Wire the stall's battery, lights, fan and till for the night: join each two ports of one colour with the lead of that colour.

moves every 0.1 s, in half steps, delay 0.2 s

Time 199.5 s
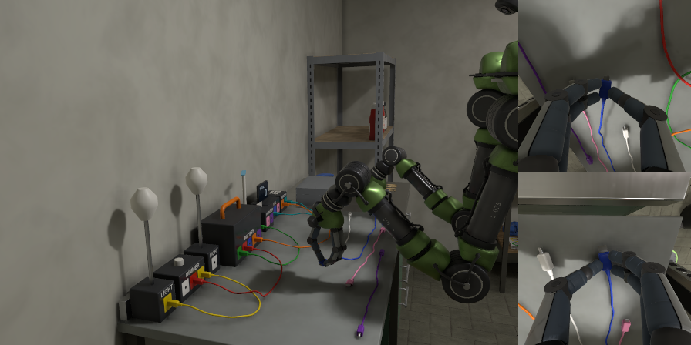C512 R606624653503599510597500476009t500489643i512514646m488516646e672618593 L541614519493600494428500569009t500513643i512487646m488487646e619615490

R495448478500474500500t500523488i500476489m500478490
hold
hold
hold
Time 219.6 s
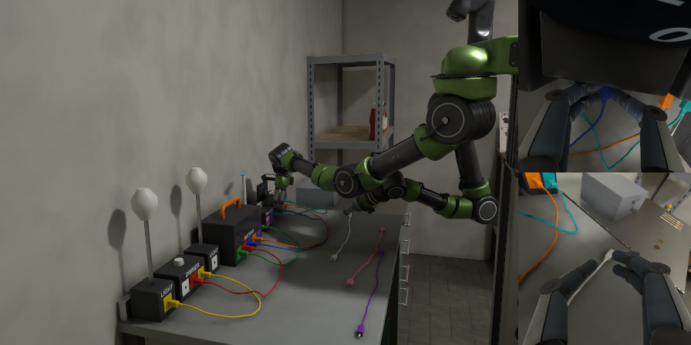C512 R584617644481545587585463538021t500481645i512519647m488519646e689613619 L516620659487599503525500597009t500514644i512488645m488488645e571574572

hold
hold
L486498499500498502500
L484498501
L482498501
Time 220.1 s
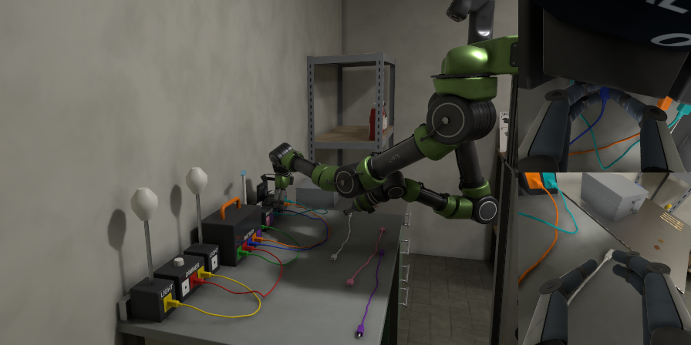C512 R584617644481545587585463538021t500481645i512519647m488519646e689613619 L515620659487599503522500598009t500514644i512488645m488488645e571574573

L484498501
hold
L482498501t500465477i500528485m500528485
hold
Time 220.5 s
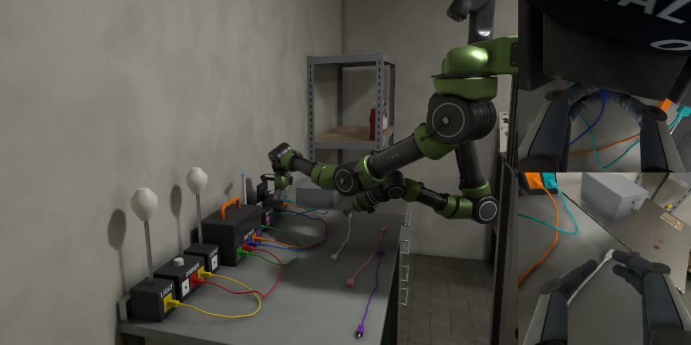C512 R584617644481545587585463538021t500481645i512519647m488519646e689613619 L515620659488599502522501598009t500514644i512488645m488488645e571573573

hold
hold
R498498500 L492498498t500473484i500522489m500522489
R498496502500504500500 L500498498t500490496i500508497m500508497
R498494504 L502498496t500501500i500499500m500499500
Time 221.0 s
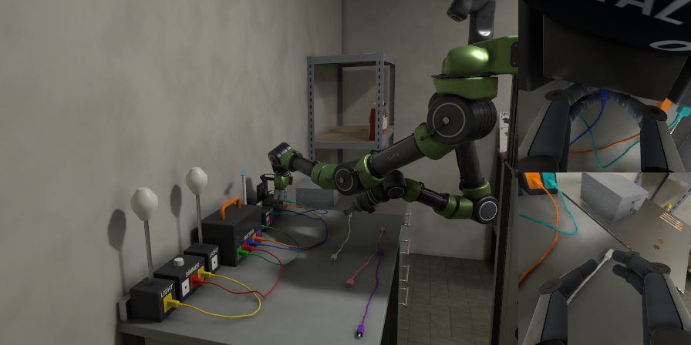C512 R584617644481545587585463538021t500481645i512519647m488519646e689613619 L515620659488599502522501598009t500514644i512488646m488487645e571572573

R498492504500506500500 Lt500502500i500498500m500499500
R498490504500506500500 Lt500502500i500498500m500499500
R500488504500508500500 L502498496
R502488506500508500500 L504492496
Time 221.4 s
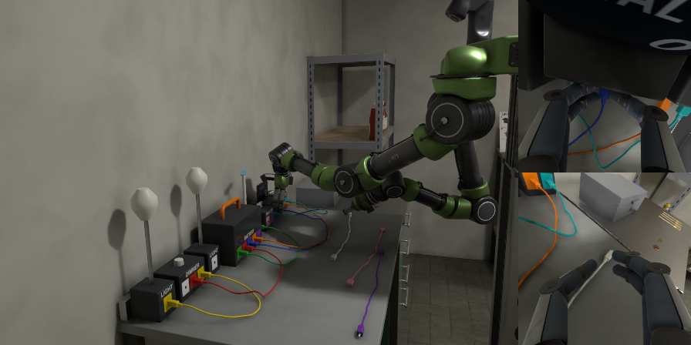C512 R584617645482545588586463536021t500481645i512519647m488519646e688614619 L515620659487599503521500598013t500516644i512486646m488485646e571574573

R500490508500508500500 L508486496502500502500
R501490510500508500500 L524472491505500510500
R501490512500508500500 L543460482507500520500
R501490512500508500500 L571448472509500528500i500498500m500499500
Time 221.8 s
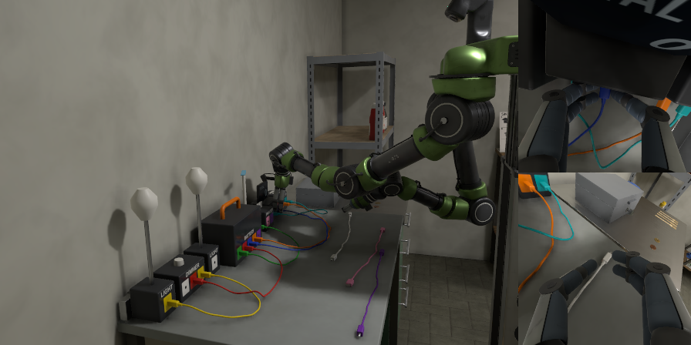C512 R584615647486545588587463533021t500481645i512519647m488519646e686614618 L515619659486599503521500598015t500517644i512485646m488485646e572575572

R501488514500508502500 L588442461510498532500t500501501i500497500m500497500
R501490514500508502500 L579452448504492530500t500502501i500497500
R501490514500510502500 L559468435493484526500t500503501
R499492516500510500500 L540484414483474525500i500498501m500498501
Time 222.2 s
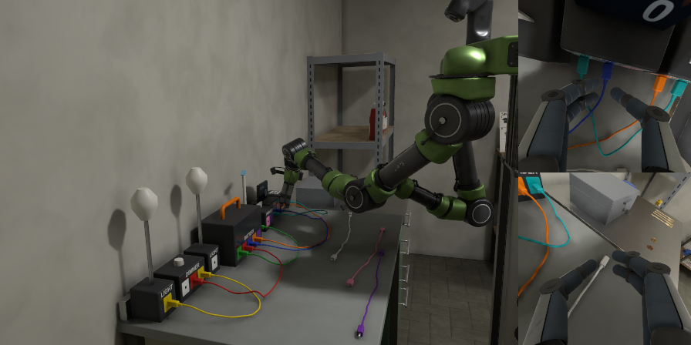C512 R584614649490546588588463529021t500481645i512519647m488519646e684615617 L523612656475596507521498598016t500517644i512484646m488484646e580586568

R499494516500510500500 L532492392477468525500
R499496516500508500500 L533496374475466525500
R501496516500508500500 L535496362477466525500
R501496514500508500500 L537498358477468523500
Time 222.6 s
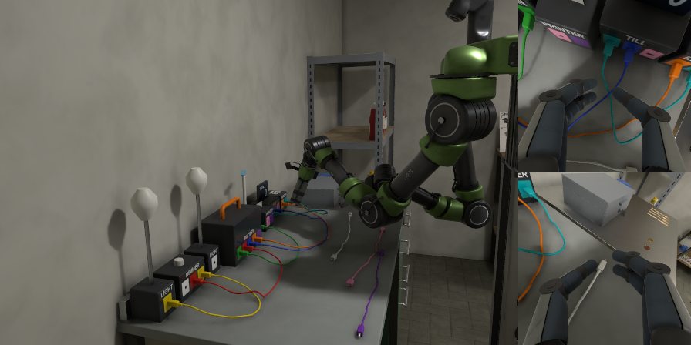C512 R584613652494546589590464525021t500481645i512519647m488519646e681616616 L531608645461592499511506599022t500520645i512481647m488481647e590596562

R501498514500508500500 L537502356479470523500
R501500512500508500500 L535504356479470521500
R501502512500508500500 L534508354479470521500
R501504510500508500500 L534508354479472521500
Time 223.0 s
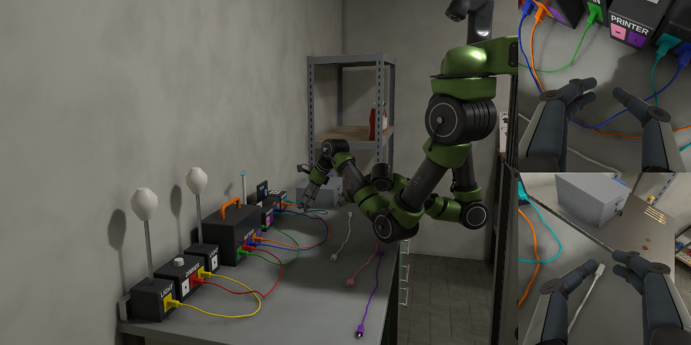C512 R583613654498546589591464521021t500481645i512519647m488519646e679616615 L536608623451585481492518598022t500520645i512481647m488481647e598605553

R501504510500508500500 L536510354479472521500
R501504510500508500500 L535512356479472521500
R500506508 L535516356477470521500
R500506506500506502500 L535520356477470521500
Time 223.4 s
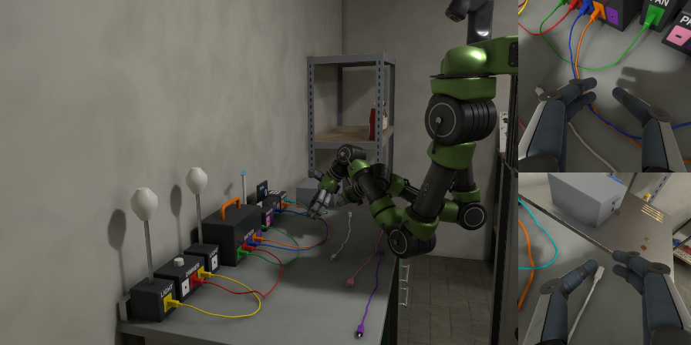C512 R583613656502546589592464517021t500481645i512519647m488519646e677617614 L542609601446577465476526594022t500520645i512481647m488481647e606612540

R500508506500506502500 L535522358477468523500
R500508506500506500500 L533526364475468525500
R500508504500506500500 L529528374475466525500
R500508504500506500500 L525530395477468523500
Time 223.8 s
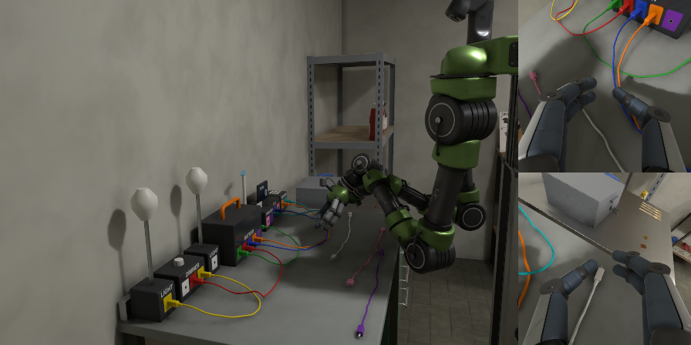C512 R583614658505546589592464514021t500481645i512519647m488519646e676617614 L547612578445565448458532585022t500520645i512481647m488481647e614617526

R500508504 L520526419481472521500
L513518449487482515500
R502504500
L503504490496496504500
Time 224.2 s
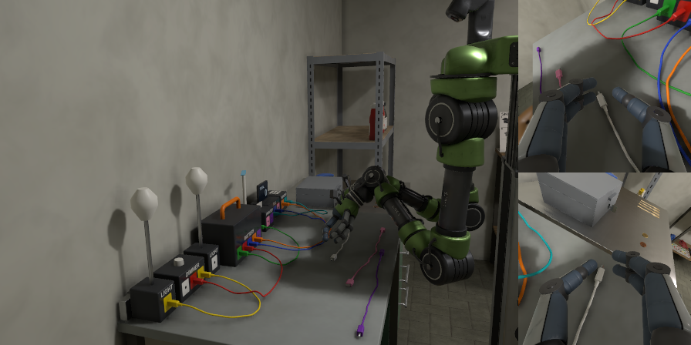C512 R583616659508546588593464511021t500481645i512519647m488519646e675617613 L551616561448551432441535572022t500520645i512481647m488481647e619618513

hold
hold
hold
hold
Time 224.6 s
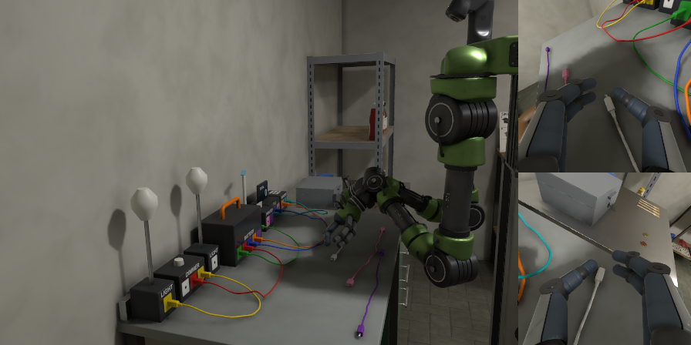C512 R583616659508546588593464510021t500481645i512519647m488519646e675617613 L552617557449547428436535569022t500520645i512481647m488481647e620618511

hold
hold
L502500500
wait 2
R502522500500502500500 L504520502i500501500m500501500
R504542502 L508538504498500500500
R504554502 L508548504
R504548500 L506546502i500501500
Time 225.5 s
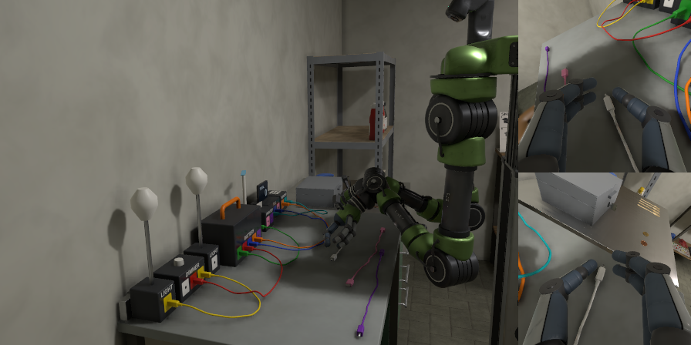C512 R583618659508546588593464510021t500481645i512519647m488519646e675617613 L552618558449547428436535568022t500520645i512481647m488481647e620618511

R502536500 L504536500t500496499i500504499m500504499
R502526500t500504500i500496500m500497500 L502526500t500498501i500504500m500504500
R500516500t500505500i500495500m500496500 L502516500t500496501i500505500m500505500
R502510498t500505500 L502510500t500497501i500505500m500504500
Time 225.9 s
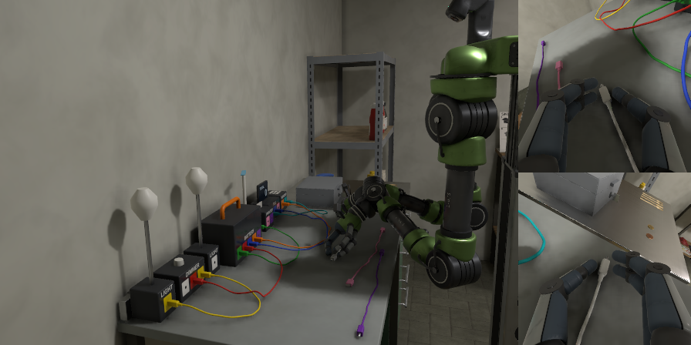C512 R584625659509546588593464510021t500481645i512519647m488519646e678617613 L553625558449546427436536568018t500518645i512483647m488483646e621618509

R502506498t500505500i500495500m500496500 L502506500t500495500i500505500m500505500
R502506498t500504500i500495500m500496500 L502506500t500495500i500505500m500505500
R502504498t500504500i500495500m500496500 L502504500t500500501i500505500m500501500
R502500496t500499500i500495500m500501500 L502502500t500501500i500505500
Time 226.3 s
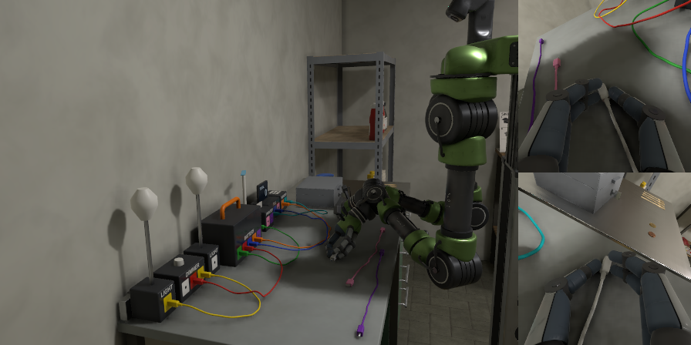C512 R583627659509546588593464510009t500488645i512513647m488514646e678616613 L553627558449546428436536568008t500513645i512489647m488487647e621618509

R502498496i500495500 L504500500t500498499i500502499m500503499
R502496496498500500500i500495500 L504496502500500498500t500483492i500512494m500515494
R500488492498496500500t500507498i500495498m500493498 L506490506500504498500t500470482i500521487m500526487
R499480488498490500500t500521489i500485491m500481492 L507480510500510498500t500465475i500526483m500534480
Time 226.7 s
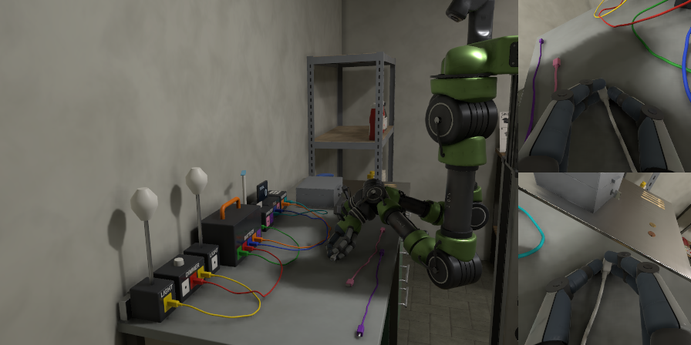C512 R583627659509546588593464510006t500489645i512507647m488515647e678616614 L553627559449546428436536568005t500512645i512493646m488487647e621618509

R499464482500482500500t500532479i500477485m500472486 L509466512500518500500t500474483i500517490m500532482
R501452480500476500500t500524486i500485491m500476489 L513452513500524500500t500481490i500510495m500530485
R501438474500470500500t500515492i500492496m500479491 L515440517500530500500t500487494i500505498m500525488
R501434474500468500500t500510496i500496499m500481492 L517434519500532500500t500491497i500502499m500522490
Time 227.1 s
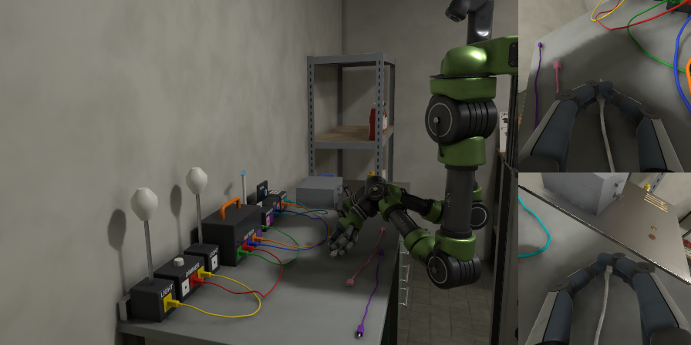C512 R583624657504547588592464515000t500495642i512498642m488515647e679616614 L554624560445546431440536572000t500505642i512503641m488486648e621618509

R499448478500476500500 L513450515500524500500t500490496
L509470510
L504488504500506500500
hold
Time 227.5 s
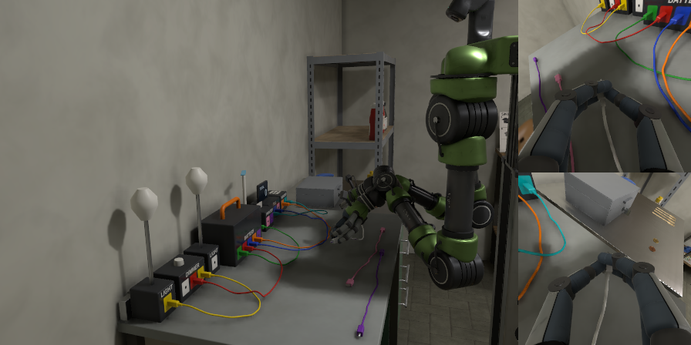C512 R583615653490547588589464529000t500494643i512499643m488515647e683615614 L556615563435547440452536580000t500507643i512501642m488486648e621618508

hold
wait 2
B499501501
B497506511
B493516528
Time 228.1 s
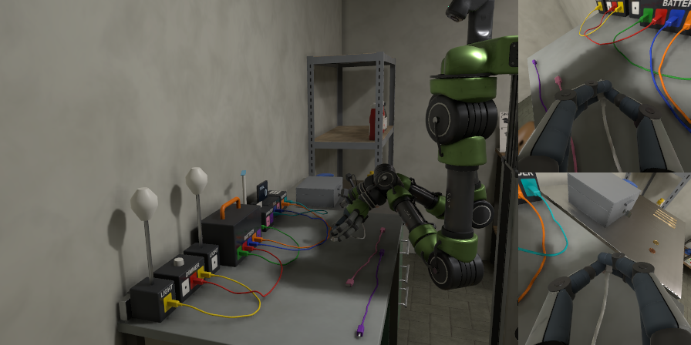C512 R582614653489547588588464530000t500493643i512499643m488515647e683615614 L556614564434547441453536581000t500507643i512501642m488486648e621618508

B489527547
Li500504498m500523489 B486534557
Ri500495497m500480491 B485534558
B487529549
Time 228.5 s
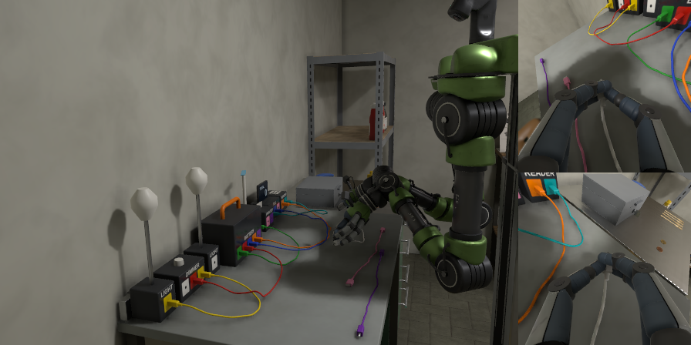C512 R576615642483547586586464536000t500493643i512499643m488515647e679615610 L556614551439546436447537577000t500507643i512501642m488486648e625618499

B492519533
hold
hold
R499504510500498500500
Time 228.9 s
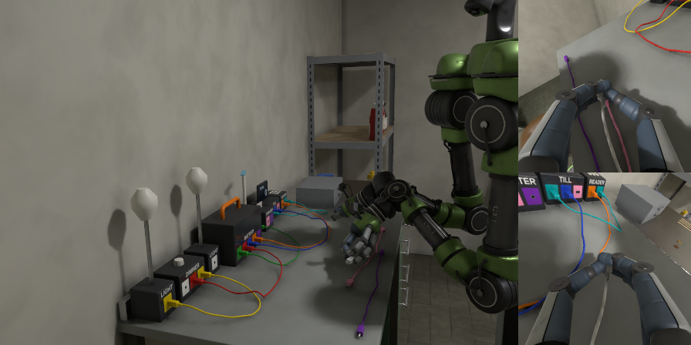C512 R566613614471546584580464548000t500493643i512499643m488515647e672615599 L558614521448547429437536569000t500507643i512501642m488486648e634618481

R500500502
hold
hold
hold
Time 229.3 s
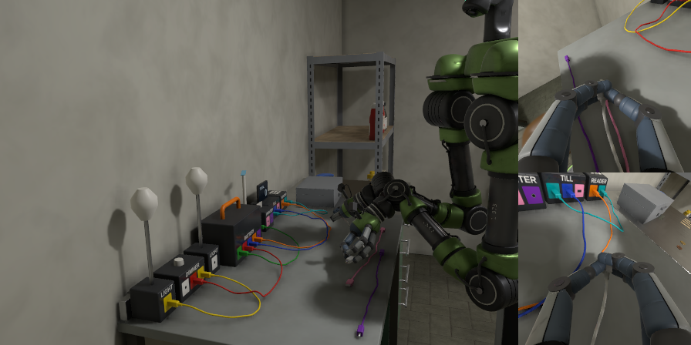C512 R565614616471547583580464548000t500493643i512499643m488515647e672615599 L558614523449546428437537568000t500507643i512501642m488486648e634618482

hold
hold
R479494479502490498500 L488494497500510500500t500490496m500524488
R457488452504482496500t500511495m500479490 L471490487502520500500
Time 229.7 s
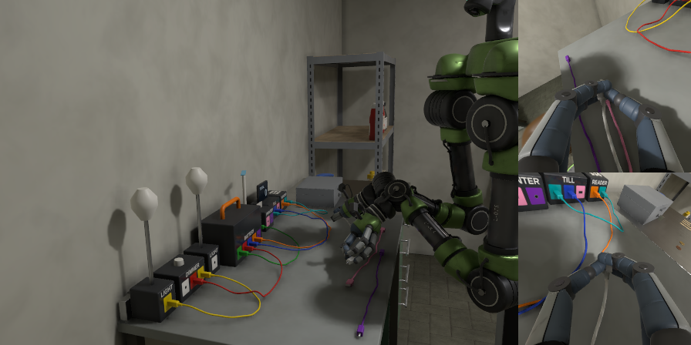C512 R565614615470546583580464548000t500493643i512499643m488515647e672615599 L558614522449547428437536569000t500507643i512501642m488486648e634618481

R432484425506474494500 L449486479504532500500
R419484410506474494500 L433486473504538500500
R411488405506474494500 L416488468504542500500
R407490401504474496500 L406488465504542502500
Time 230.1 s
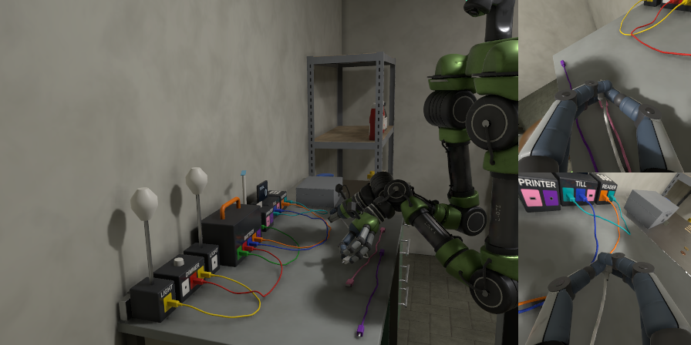C512 R560613610465546582575462553000t500493643i512499643m488514647e667616599 L554613521443547433443536574000t500508644i512502642m488487647e636618479

R407494399504476496500 L398490463504542502500t500485493i500507496m500526486
R407496399504476496500 L396492461504540502500t500481490i500510494m500529484
R407498399504478496500 L392494462504538502500t500478488i500512493m500531482
R407500401502478496500t500513494i500493496m500478489 L390496460504538502500t500475485i500514491m500534479
